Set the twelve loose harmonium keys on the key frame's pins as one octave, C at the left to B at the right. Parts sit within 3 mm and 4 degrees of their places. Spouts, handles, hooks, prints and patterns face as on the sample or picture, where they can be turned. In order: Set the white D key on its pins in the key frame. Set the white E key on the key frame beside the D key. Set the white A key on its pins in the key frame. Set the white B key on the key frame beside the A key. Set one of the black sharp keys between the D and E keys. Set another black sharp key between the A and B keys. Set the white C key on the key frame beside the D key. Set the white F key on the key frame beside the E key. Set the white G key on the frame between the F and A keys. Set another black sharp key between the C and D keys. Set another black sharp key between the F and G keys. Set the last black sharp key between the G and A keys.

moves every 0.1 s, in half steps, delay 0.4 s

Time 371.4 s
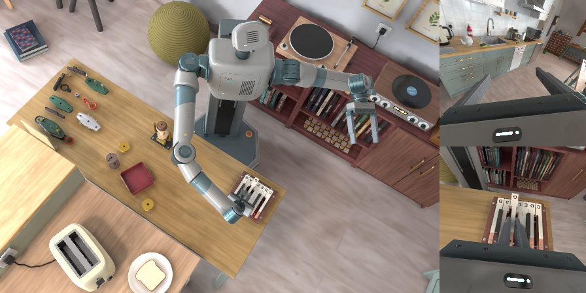C565 R571967399536573558584500446011e489899421 L687873430512532406409465476128e715915536

hold
R496500502
R496504500
R497508499
R498510501
R499512503
R497512504
R497510504
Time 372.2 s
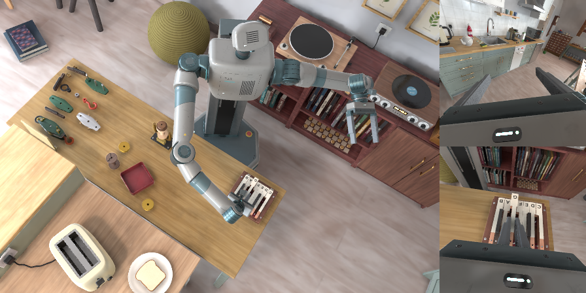C565 R570967399536573558584500446011e489899421 L687873430512532406409465476128e715915536

R496510502
R498510501
R499510503
R499510503
R497510504
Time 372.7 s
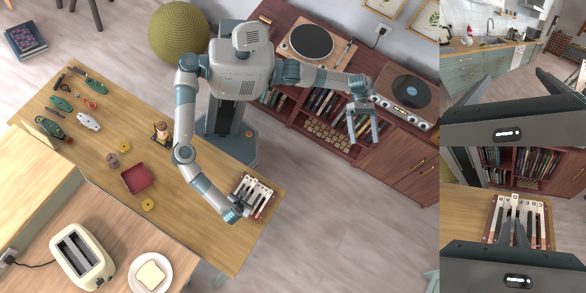C565 R570970399536573558584500446011e490901421 L687873430512532406409465476128e715915536

R497512504
R497512504
R499508503
hold
hold
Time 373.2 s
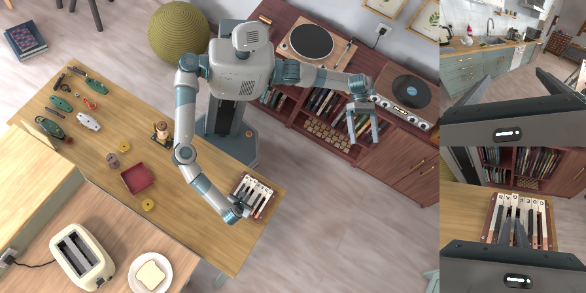C565 R570973399536573558584500446011e490902421 L687873430512532406409465476128e715915536

hold
R496498502500502500510
R496498502500502500506
hold
hold
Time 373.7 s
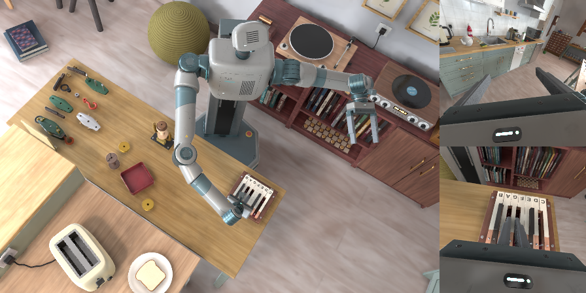C565 R571975399536573558584500446011e491904421 L687873430512532406409465476128e715915536

R499496503
R499488503
R497476504
R487458506499502498500
R473444509499506498500e451462496
R448448517500514500500
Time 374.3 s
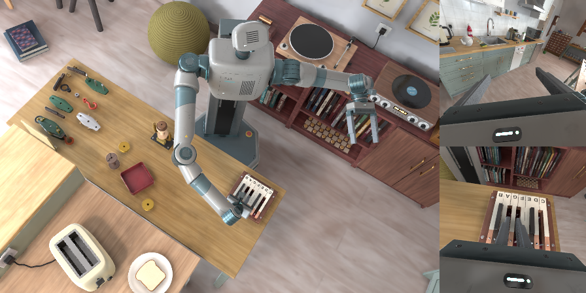C565 R570975399537573558584501446017e490904421 L687873430512532406409465476128e715915536

R423462525500520500523
R399478535500526500500
R385490542500532500500
R376494547500534500500e329480557
R374498548500534500500e336478569
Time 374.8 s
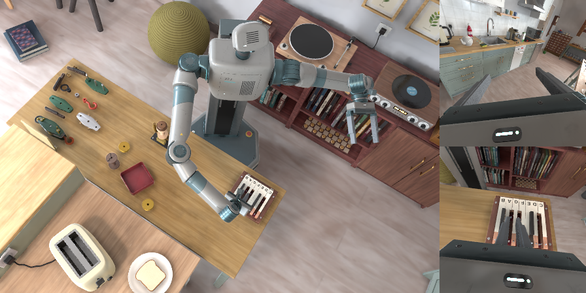C565 R567966400539573556582500443017e481898421 L687873430512532406409465476128e715915536

R375498550498534501500
R375498550501534502500
R376498551501534502500
R376500551501534502500
R377500553501534502500e381486614
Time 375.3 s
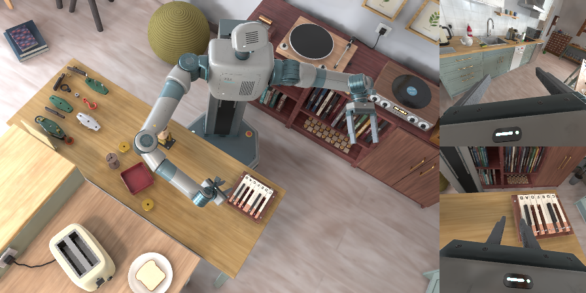C565 R543964409550574544566500425040e445892431 L686873430512532406409465476128e715916535

R377498553501534502500e388484624
R379498554501534502500
R380498556501534502500
R380498556501534502500
R381498558499534503500
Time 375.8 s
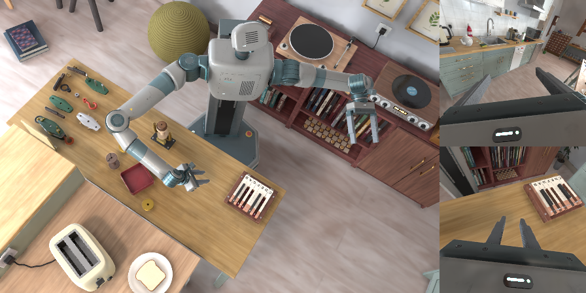C565 R515964419559575529544500410040e414889454 L687873430512532406409465476128e715916535

R381498558499534503500
R382500559499534503500
R382500559501534502500
R385500560501534502500
R386500562501534502500
